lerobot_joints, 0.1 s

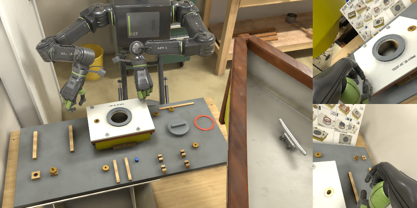R joints 76 48 -60 100 45 -104 75, 554 -308 189, 0 0 -100, 78 -63 0, 10, tips 17 29 107, 17 65 108, 6 43 74, -10 40 66, -21 39 59. L joints 92 10 -93 105 55 -96 103, 459 -42 136, 1 0 -100, -99 -15 -1, 4, tips 18 -33 106, 18 -60 108, 7 -44 67, -10 -42 60, -22 -40 54. Torso joints 376. Base. Camera 1475 -74 1095, -71 7 -70, 10 100 1
{"right_j1.pos": 75.6, "right_j2.pos": 48.3, "right_j3.pos": -60.3, "right_j4.pos": 99.7, "right_j5.pos": 45.1, "right_j6.pos": -103.6, "right_j7.pos": 75.1, "right_grip.pos": 10, "right_thumb_x.pos": 17.3, "right_thumb_y.pos": 29.2, "right_thumb_z.pos": 106.7, "right_index_x.pos": 17.5, "right_index_y.pos": 64.9, "right_index_z.pos": 108.1, "right_middle_x.pos": 6.3, "right_middle_y.pos": 43.3, "right_middle_z.pos": 73.8, "right_ring_x.pos": -9.7, "right_ring_y.pos": 40.2, "right_ring_z.pos": 66.1, "right_little_x.pos": -21.2, "right_little_y.pos": 39.2, "right_little_z.pos": 59.5, "left_j1.pos": 92.2, "left_j2.pos": 9.6, "left_j3.pos": -92.8, "left_j4.pos": 105.1, "left_j5.pos": 54.7, "left_j6.pos": -96.0, "left_j7.pos": 103.2, "left_grip.pos": 4, "left_thumb_x.pos": 17.7, "left_thumb_y.pos": -32.9, "left_thumb_z.pos": 106.1, "left_index_x.pos": 18.0, "left_index_y.pos": -60.5, "left_index_z.pos": 107.9, "left_middle_x.pos": 6.6, "left_middle_y.pos": -43.6, "left_middle_z.pos": 67.1, "left_ring_x.pos": -10.1, "left_ring_y.pos": -41.6, "left_ring_z.pos": 59.7, "left_little_x.pos": -21.7, "left_little_y.pos": -40.4, "left_little_z.pos": 54.0, "t1.pos": 376.4, "forward.pos": 0.0, "left.pos": 0.0, "turn_left.pos": 0.0}

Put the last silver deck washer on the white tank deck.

{"right_j1.pos": 75.6, "right_j2.pos": 48.3, "right_j3.pos": -60.3, "right_j4.pos": 99.7, "right_j5.pos": 45.1, "right_j6.pos": -103.6, "right_j7.pos": 75.1, "right_grip.pos": 10, "right_thumb_x.pos": 17.2, "right_thumb_y.pos": 29.2, "right_thumb_z.pos": 106.7, "right_index_x.pos": 17.6, "right_index_y.pos": 65.4, "right_index_z.pos": 108.0, "right_middle_x.pos": 6.2, "right_middle_y.pos": 43.4, "right_middle_z.pos": 74.1, "right_ring_x.pos": -9.7, "right_ring_y.pos": 40.3, "right_ring_z.pos": 66.0, "right_little_x.pos": -20.9, "right_little_y.pos": 39.2, "right_little_z.pos": 59.2, "left_j1.pos": 92.1, "left_j2.pos": 9.6, "left_j3.pos": -92.8, "left_j4.pos": 105.6, "left_j5.pos": 54.6, "left_j6.pos": -96.2, "left_j7.pos": 103.5, "left_grip.pos": 1, "left_thumb_x.pos": 17.8, "left_thumb_y.pos": -35.3, "left_thumb_z.pos": 104.6, "left_index_x.pos": 19.1, "left_index_y.pos": -56.8, "left_index_z.pos": 106.1, "left_middle_x.pos": 6.6, "left_middle_y.pos": -44.1, "left_middle_z.pos": 66.8, "left_ring_x.pos": -10.0, "left_ring_y.pos": -41.8, "left_ring_z.pos": 59.7, "left_little_x.pos": -21.4, "left_little_y.pos": -40.4, "left_little_z.pos": 54.1, "t1.pos": 376.4, "forward.pos": -0.1, "left.pos": 0.1, "turn_left.pos": 0.0}
